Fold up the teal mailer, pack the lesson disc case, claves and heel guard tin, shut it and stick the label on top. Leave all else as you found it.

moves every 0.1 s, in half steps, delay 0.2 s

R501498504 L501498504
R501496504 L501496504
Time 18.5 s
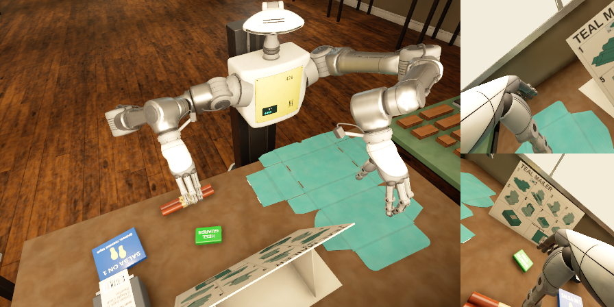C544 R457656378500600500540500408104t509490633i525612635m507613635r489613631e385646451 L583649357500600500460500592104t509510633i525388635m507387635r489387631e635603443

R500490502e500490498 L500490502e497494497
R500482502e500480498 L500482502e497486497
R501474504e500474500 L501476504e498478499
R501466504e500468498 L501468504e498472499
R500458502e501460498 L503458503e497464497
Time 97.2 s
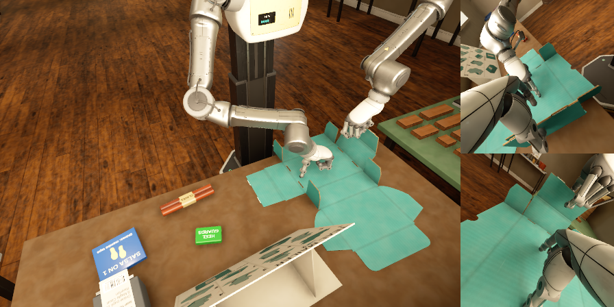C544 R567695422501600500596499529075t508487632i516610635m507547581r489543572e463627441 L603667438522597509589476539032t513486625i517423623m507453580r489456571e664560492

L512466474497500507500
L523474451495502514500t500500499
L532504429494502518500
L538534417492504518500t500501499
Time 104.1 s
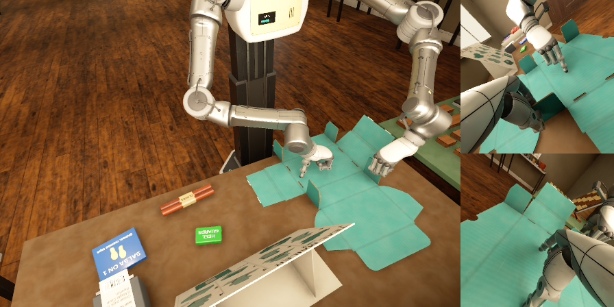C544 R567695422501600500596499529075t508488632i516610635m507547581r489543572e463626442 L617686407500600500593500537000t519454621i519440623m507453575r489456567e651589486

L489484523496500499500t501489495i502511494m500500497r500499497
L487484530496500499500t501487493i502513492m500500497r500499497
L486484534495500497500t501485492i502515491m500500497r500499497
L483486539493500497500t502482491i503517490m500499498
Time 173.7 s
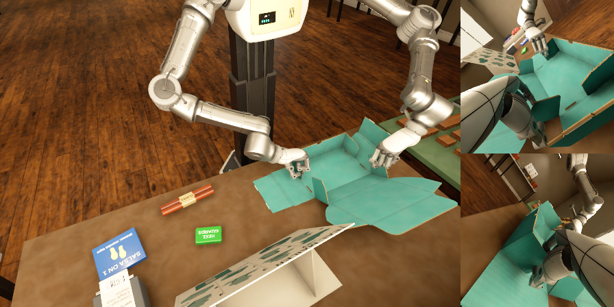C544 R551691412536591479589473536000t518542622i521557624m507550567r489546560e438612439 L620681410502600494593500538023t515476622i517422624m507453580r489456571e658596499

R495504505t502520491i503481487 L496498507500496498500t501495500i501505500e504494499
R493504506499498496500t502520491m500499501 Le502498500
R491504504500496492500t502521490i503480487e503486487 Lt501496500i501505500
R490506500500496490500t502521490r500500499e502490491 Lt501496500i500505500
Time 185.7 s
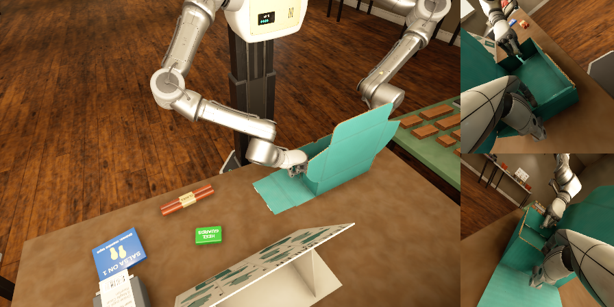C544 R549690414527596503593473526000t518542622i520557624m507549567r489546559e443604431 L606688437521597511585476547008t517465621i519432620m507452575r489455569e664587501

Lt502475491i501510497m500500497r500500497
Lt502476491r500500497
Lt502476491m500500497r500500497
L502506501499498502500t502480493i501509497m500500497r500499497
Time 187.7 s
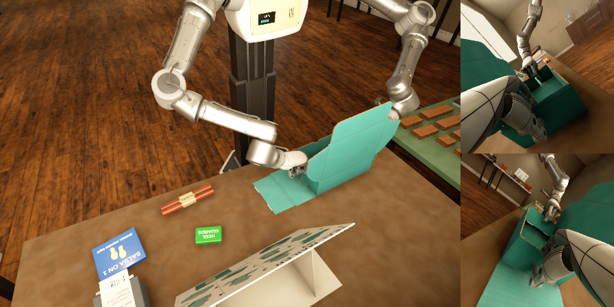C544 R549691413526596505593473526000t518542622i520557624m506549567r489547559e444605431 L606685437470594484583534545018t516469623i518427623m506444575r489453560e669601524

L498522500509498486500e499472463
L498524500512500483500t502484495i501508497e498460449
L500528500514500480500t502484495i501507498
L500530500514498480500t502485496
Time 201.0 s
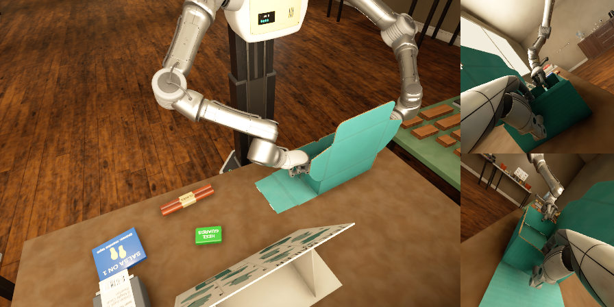C544 R549690414525597506593474525000t518542622i520557624m507549567r489547560e445604430 L608685438453583472573555540008t517465621i518433623m507449568r489453560e664613533

hold
Rt501508497
hold
hold
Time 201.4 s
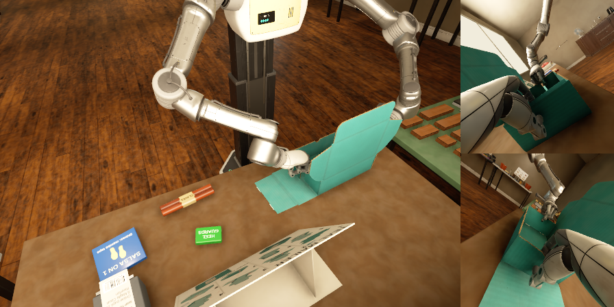C544 R549690414525597506593474525000t518542622i520557624m507549567r489547560e445604430 L608685438455585473575553541007t517464621i519434623m507449568r489453560e664613533

L497534503506500499500t500492497i501507496
L494534501510500491500t500492497
L494534501512500489500t500492497
L494534501510500491500t500491498
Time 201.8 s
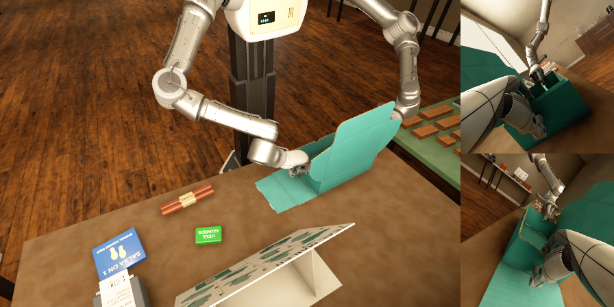C544 R549690414525597506593474525000t518542622i520557624m507549567r489547560e445604430 L608685438458587474576549542006t517464621i519436622m507449568r489453560e666610532

L492532502510500491500t500492498
L492530502510500491500t500492499
Lt500492499
Lt500492499
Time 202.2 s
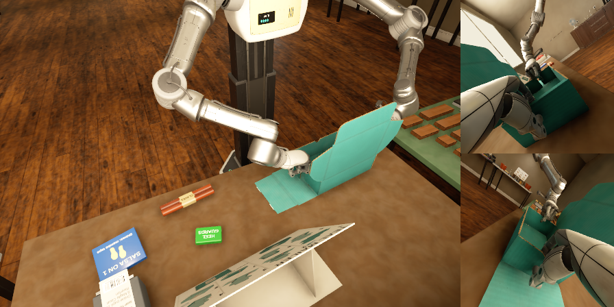C544 R550690414525597506593474525000t518542622i520557624m507549567r489547560e445604430 L608686438467592479580540544005t518464620i519438621m507449568r489453560e668605528

Lt500492499
Lt500492499
Lt500492499
Lt500492499
Rt500506498i501493496 L494526501t500494500i500502499m500502500
R500500500t500502499i500498499 L494522501t500498500i500501500m500500501
R500496500t500499500i500501500 L494516501t500501500i500499500
R500492500 L494510501e496502493
R500486500t500499500i500501500 L494500501t500501500i500499500e498496492
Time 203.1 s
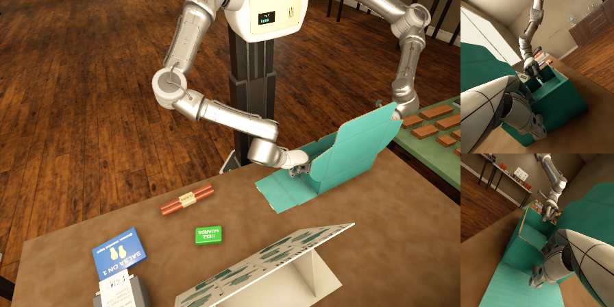C544 R549690414525597506593474525000t518542622i519558624m507549567r489547560e445604430 L608686438467592479581539544005t517464620i519438621m507449568r489453560e668604528

R500478502t500499500i500501500 L495490503t500501500i500498500m500500501
R501466504500498500500t500497500i500503500 L495478503504500499500t499504500i499495500m500501502r500501501
R505440503499486504500t499494500i499508500m500500502r500499503 L496462501509500486500t498509501i498490501m500502504r500502504
R508422498497478507500t499491500i499510499m500499506r500497506 L496450501514500474500t498512502i498487502m500501505r500503507
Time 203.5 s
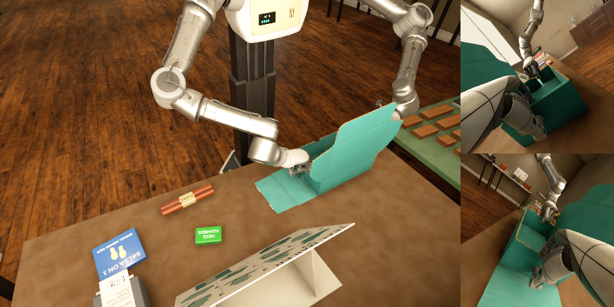C544 R550687414525597507593474525000t518540622i520559624m507549568r489547560e443601429 L608685438466592481580539545008t517466620i519436621m507449568r489453560e670601527

R490436482499490504500t498489500i498512499r500497508 L494444499517500469500t497513504i498486502m500501506r500503507
R465466463500508500500t498488500i498511499m500500506r500498507e477474497 L487446497517498469500t497513507i498487505m500501505r500501506
R446498453501520498500i499508500m500500506r500499505e464490513 L464458488514496474500t496516509i499488508m500501505r500500504e479400410
R436520454503526495500t499496500i499505500m500499506r500500503e460508524 L438476480512496481500t497513509i500488510m500502504r500500503e471480439
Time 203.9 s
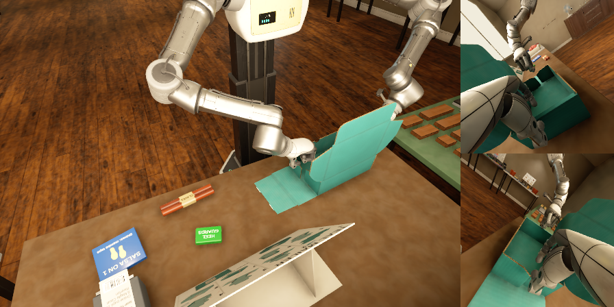C544 R549674411521597507592478532014t516530622i518571624m507548573r489544567e441592426 L608675438484598491586519548027t515479623i517421623m507451574r489457567e673574511

R432536457501522496500r500500502 L425504477509494486500t498510506i501490508m500501503e468548460
R433546460500514498500 L430528475504492491500t498508502i500491504m500501502
R440546465 L455556482501494496500t499504500
R448544471500502500500 L480576492t500501500
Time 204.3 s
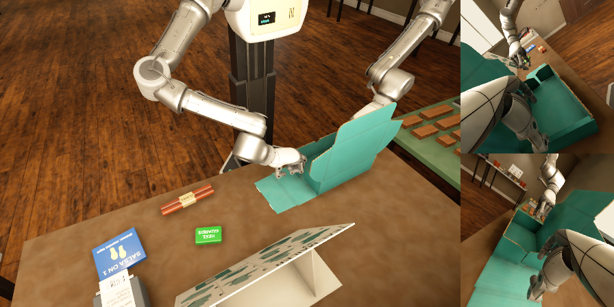C544 R536679401525597505595475518023t515524622i517578623m507547580r489543571e433595431 L596672434497600499585503552050t511495634i516405635m507453579r489457571e667578502

R456538478 L494580499i500499500
R463532482 L499570502
R470524487 L501556504
R477516491 L501542504
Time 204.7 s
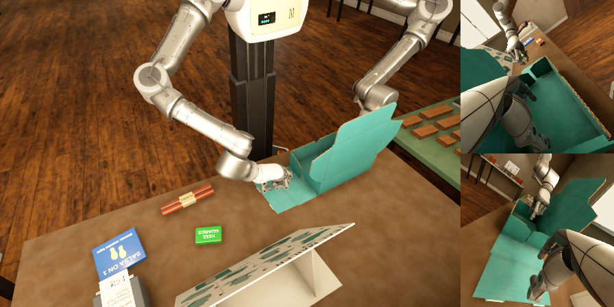C544 R525688394525597505595474516023t515524622i517578623m507547580r489543571e432602435 L591687431498600500584502554054t511497634i516401635m507453580r489457571e662590500

R487508497 L500522502
hold
hold
hold
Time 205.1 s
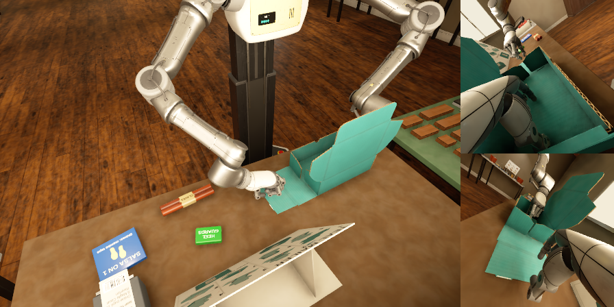C544 R520691392525597504595474516023t515524622i517578623m507547580r489543571e432604436 L591694431498600499584502554054t511497634i516401635m507453580r489457571e660594499

hold
R502514500e516510496 L501510504
R502528500e524520498 L501516504
R502530500e523522501 L503522503
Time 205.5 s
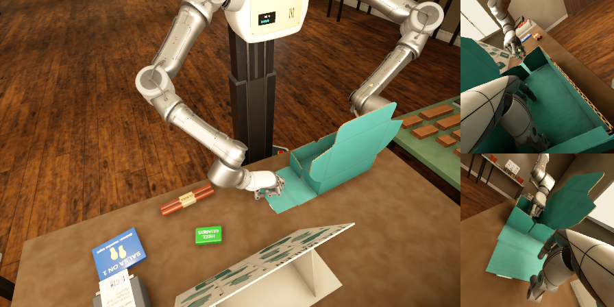C544 R520692392525597504595475516023t515524622i517578623m507547580r489543571e433604436 L591694431499600499584502554055t511498634i516401635m507453580r489457571e660594499

R504522499e518518500 L503526505
R509512502e512510499 L505526505
R513506503500500500500e508504498
R516504506 Lt500497501i500499500
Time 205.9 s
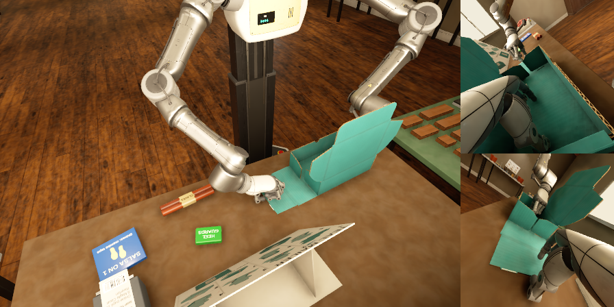C544 R521697392525597504595475516022t515524622i517578623m507547580r489543571e436607436 L591695431500600499584501554056t511499633i516402635m507453580r489457571e659594499

R516504506
R514504507
Lt500496501
R510502506t501506501 Li500498500
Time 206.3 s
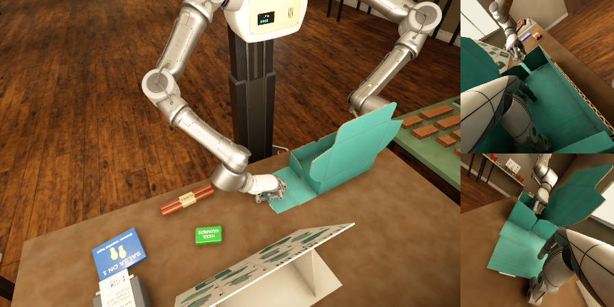C544 R523696393525597504596475516027t515519622i517578623m507547580r489543571e437607436 L591695431500600499584501554056t510499634i516402635m507453580r489457571e659594498

Rt501507501 Lt501495501i500497501
Rt501508501
R508502506t501509500 Lt501494501
R507500504t502510500 Lt500496501
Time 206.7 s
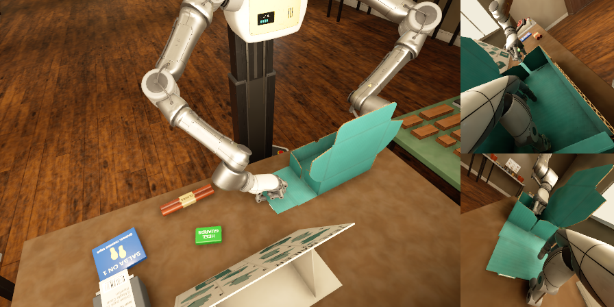C544 R523696393525597504596475516028t514519623i517578623m507547580r489543571e437607435 L591694431499600499584501554055t511499634i516402636m507453580r489457571e659594499

R507500504t502512499 Lt500491501i500506500m500500499r500500499
R509496504 Lt501482500i501516500m500500496r500500497
R510490506t502513499 Lt501472499i501526499
R510484506t502514498 L506528507t501471499m500500497r500500497
R510478506t503515497 Lt501474499i501522499m500500497r500500497
